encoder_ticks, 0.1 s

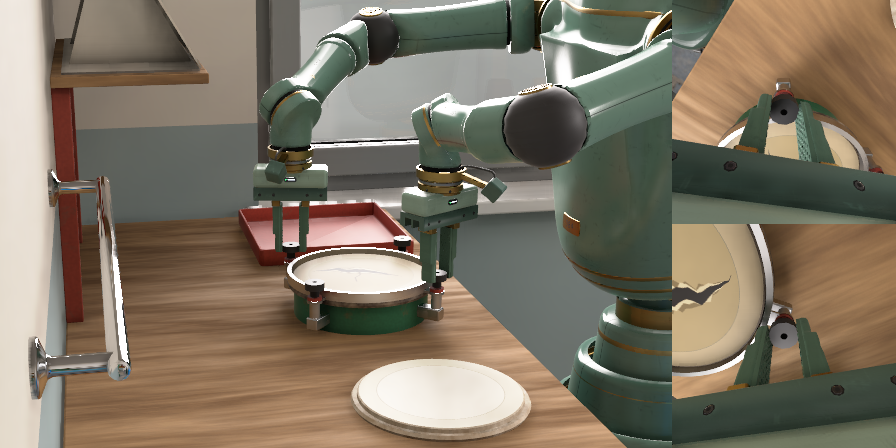R joints 98 16 -105 72 -114 88 -47, 578 -92 85, 0 0 -100, 98 -22 0, 25. L joints 91 29 -100 118 104 -97 59, 399 86 85, 1 0 -100, 88 48 1, 25. Torso joints 254. Base. Camera 877 1514 583, -22 -94 -28, -97 22 0
3158,2234,853,2864,747,3045,1508,25,3086,2380,907,3386,3234,940,2719,25,254,0,0,2048

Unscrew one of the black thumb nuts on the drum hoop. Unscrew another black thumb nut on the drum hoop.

3175,2233,823,2870,779,3019,1190,20,3100,2377,891,3388,3226,961,3048,20,255,0,0,2048
